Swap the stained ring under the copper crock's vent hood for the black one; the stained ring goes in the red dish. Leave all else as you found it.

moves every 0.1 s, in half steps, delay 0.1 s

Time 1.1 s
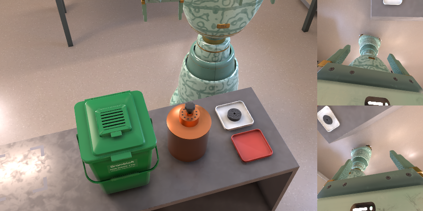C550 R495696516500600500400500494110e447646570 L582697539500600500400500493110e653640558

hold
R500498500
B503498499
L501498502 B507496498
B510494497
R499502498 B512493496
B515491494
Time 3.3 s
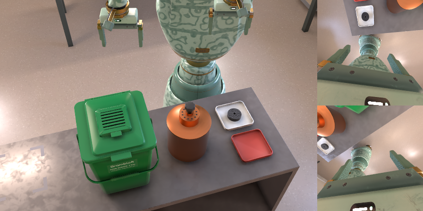C550 R461696481500600500400500504110e419646540 L550697496500600501400500503110e622640507

B517490494
B515492495
B512493496
B509494497
B505496498
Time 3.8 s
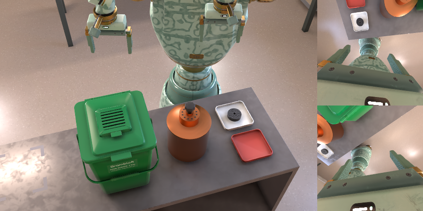C550 R453696474500600500400500506110e412646533 L542697487500600501400500505110e614640497

B502499499
hold
hold
hold
hold
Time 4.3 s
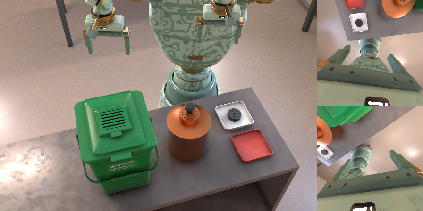C550 R452696474499600500400499506110e411645533 L541697486500600500400500506110e613640495

E505501
E524506
E555513
E589521
E616527
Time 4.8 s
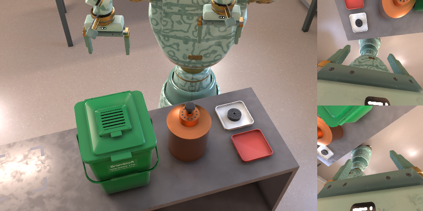C550 R452696474500600500400500506110e411646533 L541697486500600500400500506110e613640495

E633531
E636532
E624529
E597523
E562514
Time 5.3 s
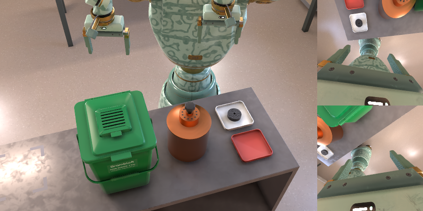C550 R452696474500600500400500506110e411646533 L541697485500600500400500506110e613640495

hold
hold
hold
hold
hold
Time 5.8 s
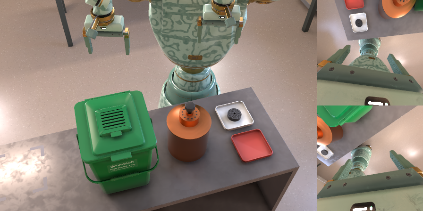C550 R452696474500600500400500506110e411646533 L541697485500600500400500506110e613640495

hold
R509502496500542500460e493522481 L504502499500500500478
R519506491500584500460e490542462 L509506496
R527510485500598500460e500532461 L512510493
R534510480500598500484 L514510494
R544510477500598500500 L518512495
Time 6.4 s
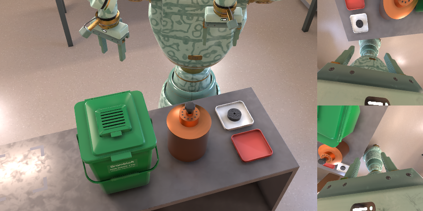C550 R456698471499600500421499561055e410651527 L543699484500600501400500506088e615641495

R549514474500598500500 L521514493
R552516471501598498500 L522516489
R556516470499598498500 L522516489
R558518470500600500500 L526518488
R558518470500600500500 L528520487
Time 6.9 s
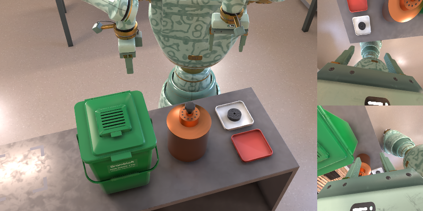C550 R470702463500600500502500600055e418652515 L549703482501600501400500506088e620645494

R556516468500600500500 L531522486
R556516468500600500500 L528522487
R556516470500598500500 L528520487
R556516470498600499500 L528520487
R556518470498600499500 L526520488
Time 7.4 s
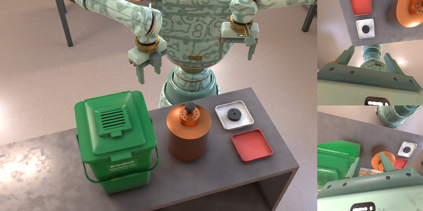C550 R485706454500600501582500557055e431654502 L557709478501600501400500506088e627650494

R556518470500598500500 L524518490498502501500
R554516469502598501500 L524516490
R556516470500598500500 L522516489500500500500
R556516470500600500500 L519514491
R552516471500600500500 L517512492
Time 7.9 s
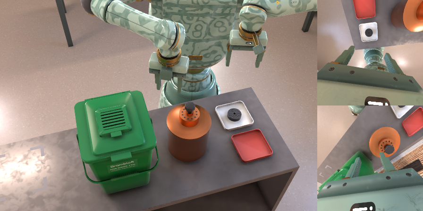C550 R501711445500600500595500468055e445658492 L564715474500600500400500507088e633656495

R546514475500600500500 L516510494
R541512478500598500500 L514510495
R536510481500598500500 L512510495
R531508484501598502500 L510508494
R525508486501598502500 L509506496
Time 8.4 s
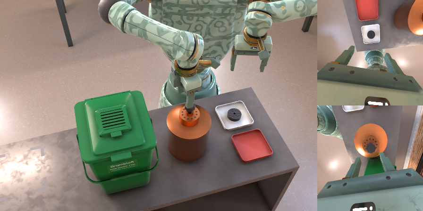C550 R512715438500600500530500404055e458663487 L568718472500600500400500506088e636659496

R520506489500600500500 L509504498
R514504494500600500500 L504502499
R510502494500592500500 L502502499
R505500497500556500500
R502500501500520500500
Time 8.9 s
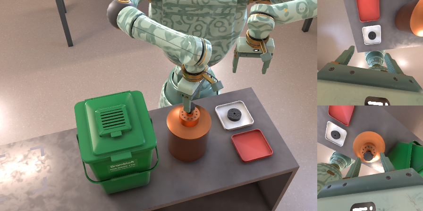C550 R517716435500600500445500416055e465666485 L569719472500600500400500506088e638660496

R499498502
hold
hold
hold
L499498502
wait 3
R495512511
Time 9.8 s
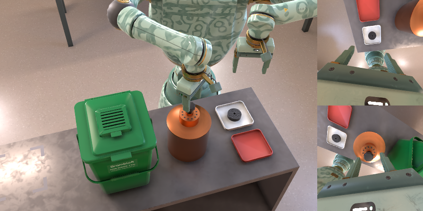C550 R517716435500600500442500418055e465666485 L569719472500600500400500506088e638660496

R490526520
R491536516
R495540509
R499534504
R499522502
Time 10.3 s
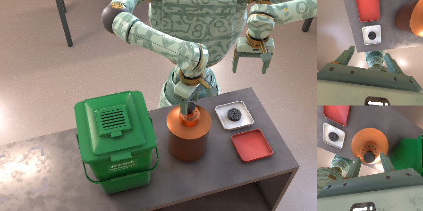C550 R515724438500600500442500418055e460670484 L569719472500600500400500506088e638660496

R499510502
hold
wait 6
R499498502500500500466
hold
R501500502
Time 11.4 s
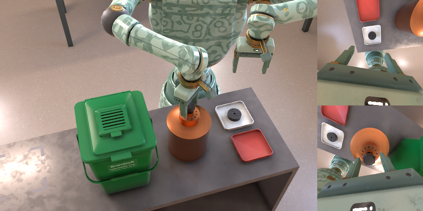C550 R515726438500600500442500418044e460672484 L569719472500600500400500506088e638660496

R499504502500498500500
R499510502500494500500
R499512502500488500500
R499514502500472500500
R499514502500452500500
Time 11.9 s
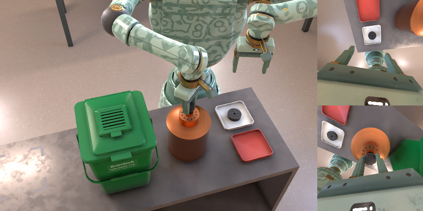C550 R515726438501600500446500416032e459672484 L569719472500600500400500506088e638660496

R499514502500430500500
R499512502498412499500
R501514502498400499500
R501514502498398501500
R501512502498396501500
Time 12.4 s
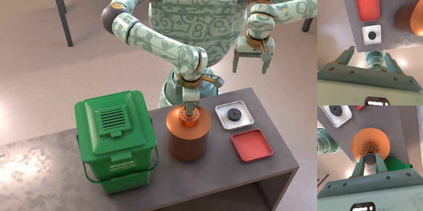C550 R515726438501600500511500401032e460670484 L569719472500600500400500506088e638660496

R501512502498396499500
R501512502499396498500
R501512502499398498500 L499498502
R501514502499396498500
R501512502499398498500
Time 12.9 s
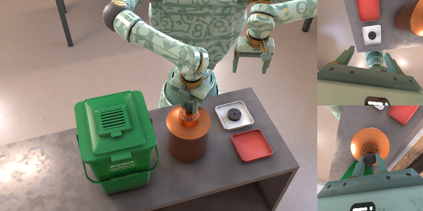C550 R515726438500600500588501453032e461668485 L569719472500600500400500506088e638660496

R501512504499396498500 L500500500
R501512504499396498500
R501514504501396498500
R501514504501398498500
R501514504501396498500
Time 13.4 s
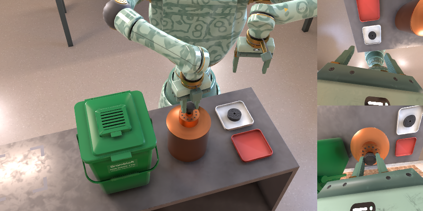C550 R516726438499600499589501545032e462667485 L569719472500600500400500506088e638660496

R501512504501396498500
R499514504501398498500
R499514504501396498500
R499514504500398500500
R499514504500396500500
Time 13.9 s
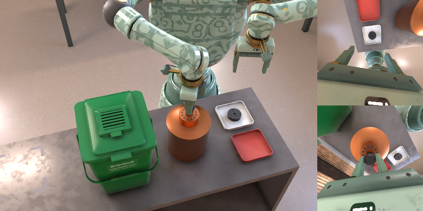C550 R516726438500600499513501599032e461666485 L569719472500600500400500506088e638660496

R499514504500396500500
R499514502500398500500
R499514502498398499500
R499512502499396498500
R499512502499418498500
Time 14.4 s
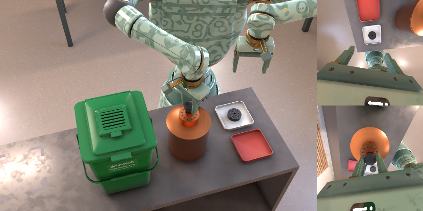C550 R516726438500600500427500568032e462665486 L569719472500600500400500506088e638660496

R499512502500460500500
hold
hold
R500500500500500500500
hold
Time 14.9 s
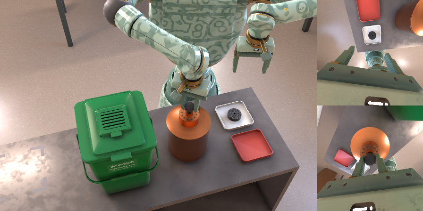C550 R516726439500600500407500537032e462664486 L569719472500600500400500506088e638660496

hold
hold
R500506500500506500515
R499512502500514500500
R499510502500530500500
R500502500500550500500
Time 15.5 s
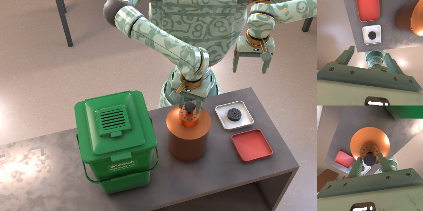C550 R516728439500600500409500542047e462665486 L569719472500600500400500506088e638660496

R501498502500574500500
R501498502502592501500
R500498500502600501500
R500498500502602501500
R499498502500602500500
